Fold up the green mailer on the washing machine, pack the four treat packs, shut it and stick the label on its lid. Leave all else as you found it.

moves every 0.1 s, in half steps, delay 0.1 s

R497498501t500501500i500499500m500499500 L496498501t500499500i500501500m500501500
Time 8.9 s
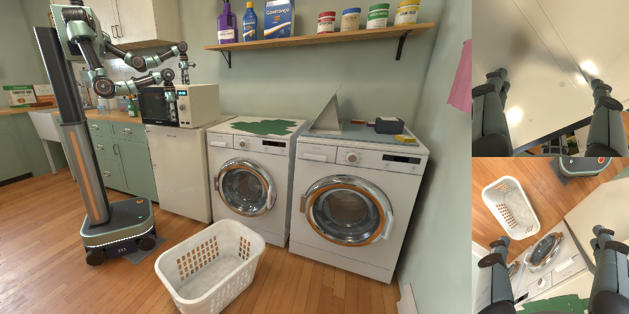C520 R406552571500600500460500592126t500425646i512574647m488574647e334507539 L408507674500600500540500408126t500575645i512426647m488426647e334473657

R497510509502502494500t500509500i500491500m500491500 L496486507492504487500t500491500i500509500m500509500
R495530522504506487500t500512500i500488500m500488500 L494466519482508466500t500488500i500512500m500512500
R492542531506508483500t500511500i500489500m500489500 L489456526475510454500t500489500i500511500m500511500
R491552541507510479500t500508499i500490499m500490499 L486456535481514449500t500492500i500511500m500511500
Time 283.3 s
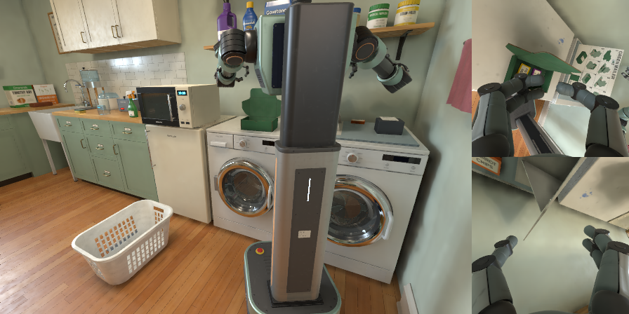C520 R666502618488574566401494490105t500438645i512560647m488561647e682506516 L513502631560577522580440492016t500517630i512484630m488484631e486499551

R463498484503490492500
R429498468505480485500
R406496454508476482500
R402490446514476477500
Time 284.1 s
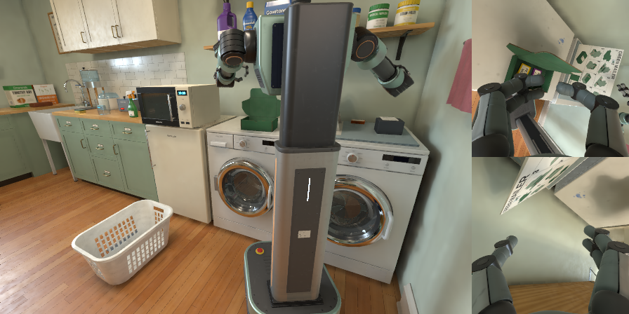C520 R643494605500560580407530478105t500438645i512560647m488561647e682510512 L513502631560577522580440492016t500517630i512484630m488484631e486499551

R594452542523532495500
R605464546517534499500
R609476540513534500500
R606486535509532503500
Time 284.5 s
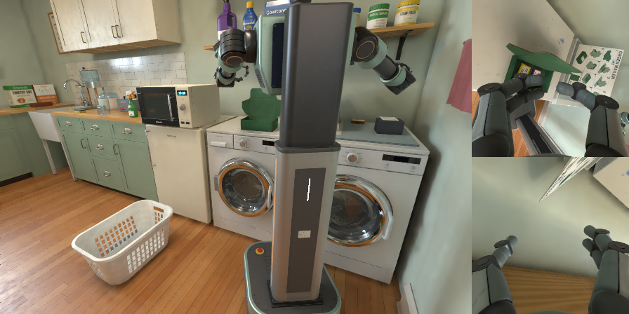C520 R665485615523547586407535505105t500438645i512560647m488561647e683508512 L513502631560577522580440492016t500517630i512484630m488484631e486499551

R609500532504532508500
R608518530501530511500
R609534528498530512500
R601548525496528513500
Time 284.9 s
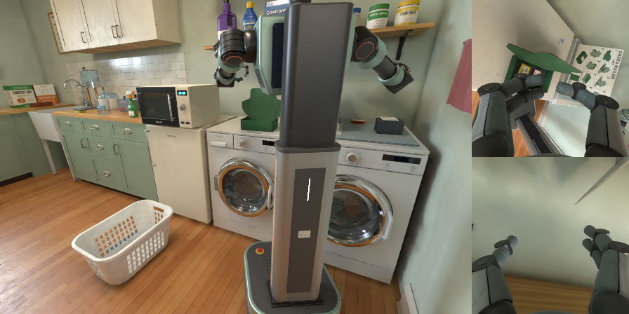C520 R690487623539547579408529528105t500438645i512560647m488561647e683507514 L513502631560577522580440492016t500517630i512484630m488484631e486499551

R588564521492526518500
R579582516489524522500
R568594512487522521500
R554598508485518520500
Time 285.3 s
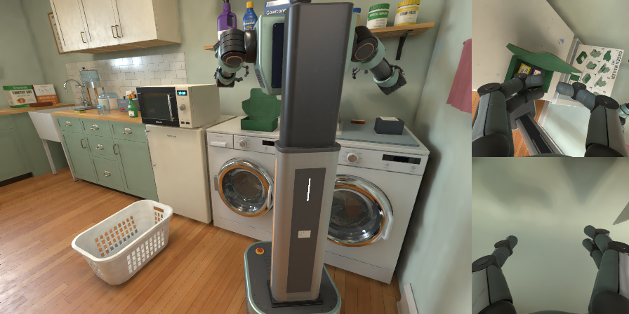C520 R709503627545558567412519543105t500438645i512560647m488561647e679509519 L513502631560577522580440492016t500517630i512484630m488484631e486499551

R534606505484514524500
R514614503483512526500
R497614501482510523500
R488612498482508523500
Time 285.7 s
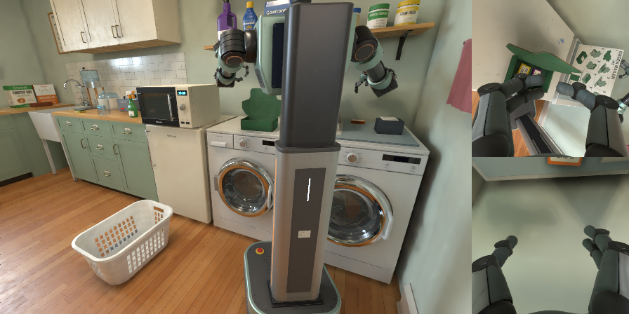C520 R716528629540574554414509551105t500438645i512560647m488561647e674511524 L513502631560577522580440492016t500517630i512484630m488484631e486499551

R481606494482508523500
R476598490482506522500
R476582490486504516500
R480558491492502512500
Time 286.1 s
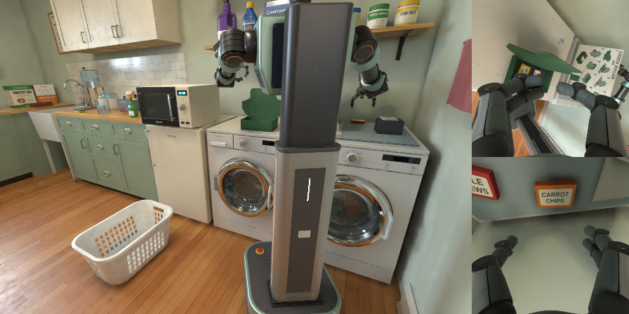C520 R712552627528587541416502554105t500438645i512560647m488561647e668514529 L513502631560577522580440492016t500517630i512484630m488484631e486499551

R487530494496502507500
hold
hold
hold
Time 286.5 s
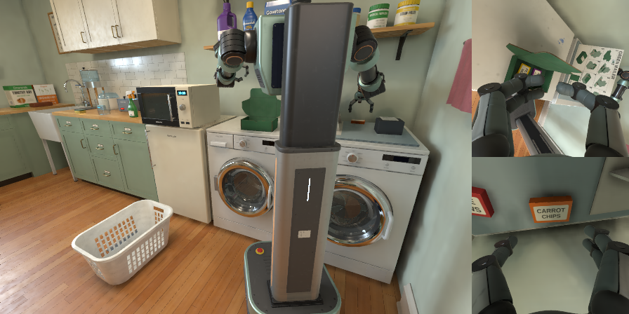C520 R710558627525589538416500555105t500438645i512560647m488561647e666515531 L513502631560577522580440492016t500517630i512484630m488484631e486499551

hold
hold
hold
R499494496
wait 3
R497532501
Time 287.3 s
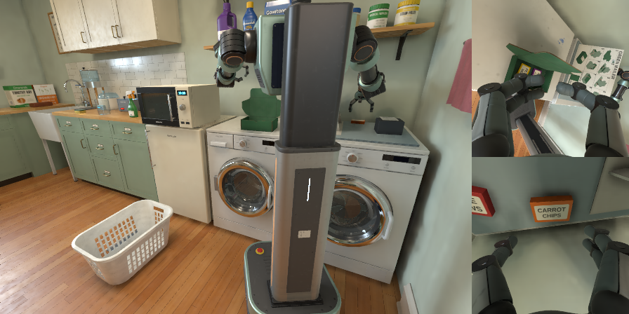C520 R710558627525589538416500555105t500438645i512560647m488561647e666514530 L513502631560577522580440492016t500517630i512484630m488484631e486499551

R497564503
R496562501
R496544499
R499536497
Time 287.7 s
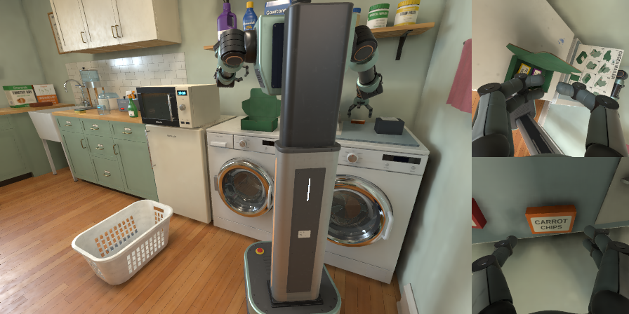C520 R710568628525589538416500555105t500438645i512560647m488561647e663516532 L513502631560577522580440492016t500517630i512484630m488484631e486499551

R499532496
R497518495
hold
hold
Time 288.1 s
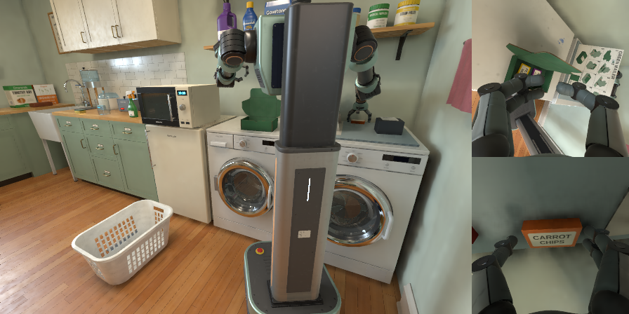C520 R710575627525589538416500555105t500438645i512560647m488561647e662516533 L513502631560577522580440492016t500517630i512484630m488484631e486499551

Rt500505500i500497500m500497500
Rt500513500i500489500m500489500
Rm500489500
Ri500489500m500489500
Rt500504500i500489500m500489500
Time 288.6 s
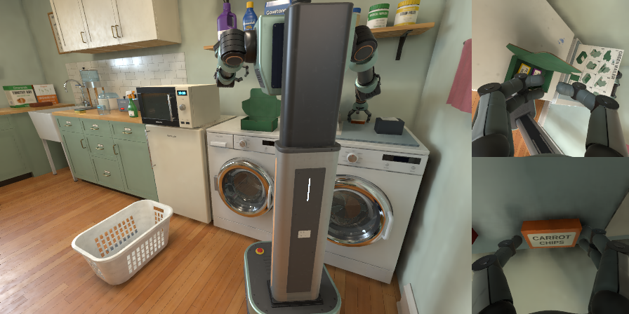C520 R710575627525589538416500555087t500448645i512552647m488553647e662516532 L513502631560577522580440492016t500517630i512484630m488484631e486499551

Rt500503500i500489500m500489500
Rt500495501i500501500m500501500
Rt500500501i500500499m500500499
Rt500507501i500498500m500498500
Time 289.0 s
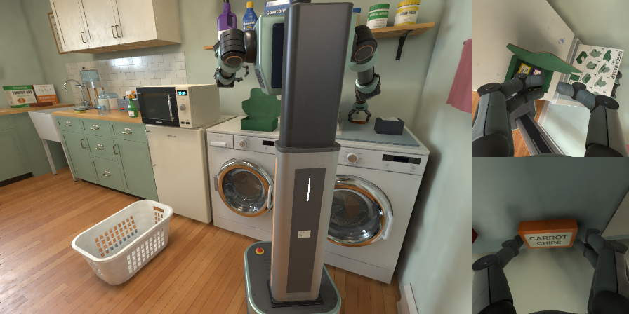C520 R710575628525589538416500555079t500448646i512545647m488545647e662516532 L513502631560577522580440492016t500517630i512484630m488484631e486499551

Rt500513499i500489499m500489499
Rt500512499i500489499m500489499
Rt500511499i500488499m500488499
hold
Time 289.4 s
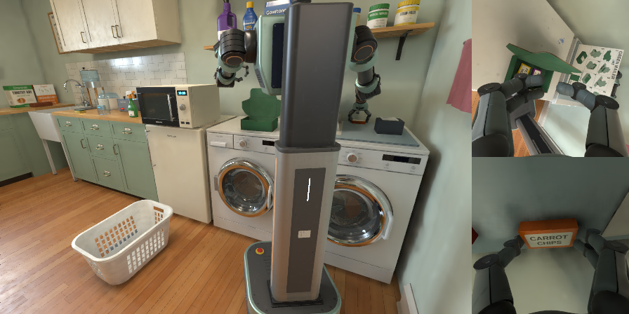C520 R710575627525589538416500555076t500450646i512544646m488544646e662516532 L513502631560577522580440492016t500517630i512484630m488484631e486499551

Rt500512500
hold
R497492497
R497474497
R497452497500502500500
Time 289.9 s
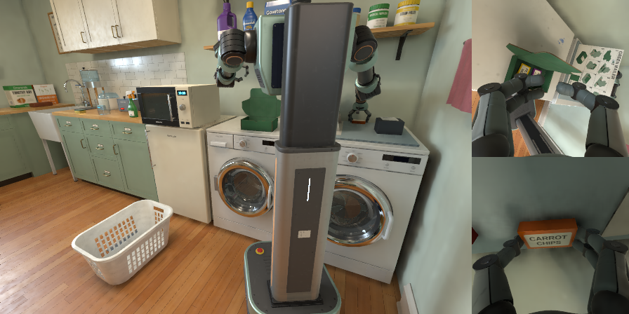C520 R710575627525589538416500555076t500450646i512543646m488543646e662517532 L513502631560577522580440492016t500517630i512484630m488484631e486499551

R493430496499504504500
R484414492497508509500
R472408476497524520500
R465408459497536527500
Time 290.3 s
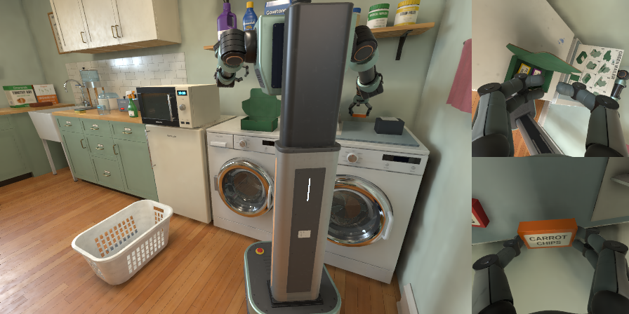C520 R708561627523590536418498558076t500450646i512543646m488543646e664515532 L513502631560577522580440492016t500517630i512484630m488484631e486499551

R490402446503534516500
R515398442508526503500
R512394445513512494500
R491388451515500488500
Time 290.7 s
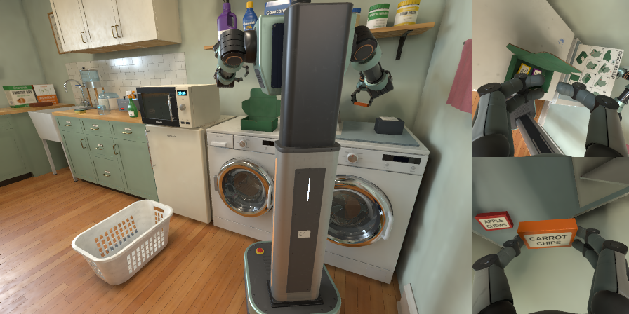C520 R706541617521592533435488575076t500450646i512543646m488543646e673512524 L513502631560577522580440492016t500517630i512484630m488484631e486499551

R461396460513492485500
R435402466511486487500
R418414468509482492500
R410426466506482494500
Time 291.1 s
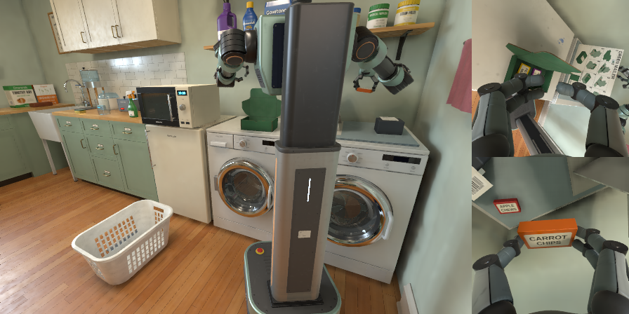C520 R699518609529585544430487570076t500450646i512543646m488543646e683507513 L513502631560577522580440492016t500517630i512484630m488484631e486499551

R404432460504482493500
R403440455504480495500
R415450453503482497500
R432460456501486496500
